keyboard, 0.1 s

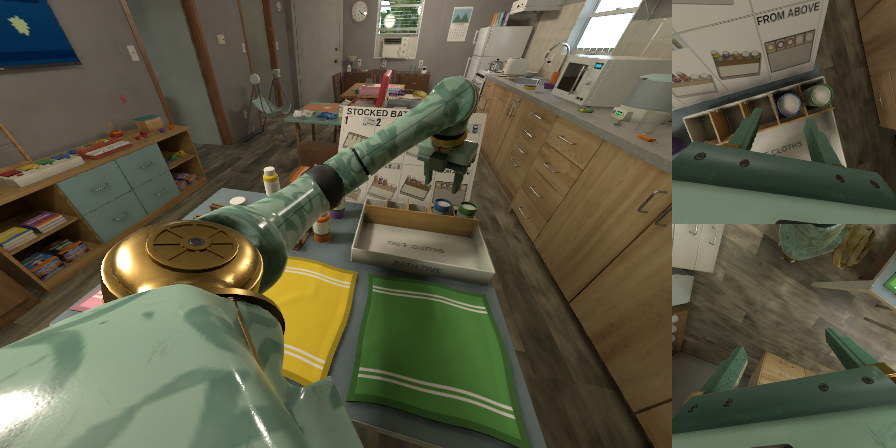R 398 195 -199, 0 100 0, -47 0 88, 110. L 265 285 532, 25 93 26, 73 -1 -68, 59. Base. Head 62 38. Camera 433, 0 61 79, 100 0 0

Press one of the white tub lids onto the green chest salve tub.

L> a10 r4 s2 q2 z3
